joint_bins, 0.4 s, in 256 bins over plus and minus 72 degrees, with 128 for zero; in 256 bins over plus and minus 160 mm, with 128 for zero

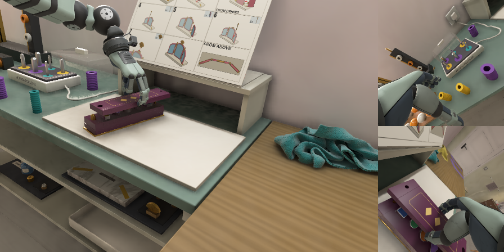R joints 131 -12 -13 73 47 -67 69, 534 -335 846, 0 0 -100, -38 -92 0, 50, tips 13 8 105, 20 70 105, 6 70 105, -8 35 47. L joints 170 -16 -27 116 -32 -20 3, 485 242 931, 0 0 -100, -100 0 0, 81, tips 13 10 103, 18 -89 104, 3 -89 105, -11 -90 102. Torso joints 512. Base. Camera -48 -674 1096, 86 27 -43, 34 -94 9

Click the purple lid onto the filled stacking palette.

126 125 131 126 130 125 132 111 128 128 128 128 128 128 128 128 128 128 128 128 128 128 128 128 128 128 128 255 128 128 128 128 128 128 128 128 128 128 128 128 128 128 128 128
